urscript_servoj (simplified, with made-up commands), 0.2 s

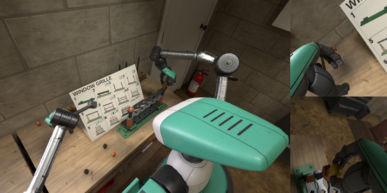R joints -11 143 27 98 125 -112 161, 438 -335 225, -1 2 -100, -70 -72 -1, 22, tips 15 28 124, 24 66 125, 7 65 125, -10 43 56, -22 42 51. L joints 127 69 -91 119 79 -79 50, 523 235 213, 1 -2 -100, -100 1 -1, 39, tips 15 -20 124, 24 -74 126, 7 -74 125, -10 -40 66, -21 -39 59. Torso joints 158. Base. Camera 98 321 815, 41 -57 -71, -71 -69 15
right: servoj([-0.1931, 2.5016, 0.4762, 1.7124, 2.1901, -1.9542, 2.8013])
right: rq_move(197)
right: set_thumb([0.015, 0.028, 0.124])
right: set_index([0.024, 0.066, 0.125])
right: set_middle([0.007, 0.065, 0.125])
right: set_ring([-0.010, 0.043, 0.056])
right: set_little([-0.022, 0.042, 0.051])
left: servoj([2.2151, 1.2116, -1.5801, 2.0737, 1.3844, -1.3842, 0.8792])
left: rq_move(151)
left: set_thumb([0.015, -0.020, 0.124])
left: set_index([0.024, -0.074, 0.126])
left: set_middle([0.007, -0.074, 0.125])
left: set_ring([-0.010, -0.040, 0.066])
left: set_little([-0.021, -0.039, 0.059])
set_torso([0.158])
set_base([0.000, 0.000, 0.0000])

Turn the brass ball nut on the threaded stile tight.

right: servoj([-0.1870, 2.4985, 0.4752, 1.7114, 2.1878, -1.9591, 2.7962])
right: rq_move(237)
right: set_thumb([0.017, 0.047, 0.118])
right: set_index([0.023, 0.058, 0.123])
right: set_middle([0.006, 0.057, 0.121])
right: set_ring([-0.011, 0.044, 0.055])
left: servoj([2.2150, 1.2130, -1.5800, 2.0751, 1.3844, -1.3841, 0.8794])
left: rq_move(150)
left: set_ring([-0.010, -0.041, 0.065])
left: set_little([-0.021, -0.038, 0.059])
set_base([0.000, 0.000, -0.0001])
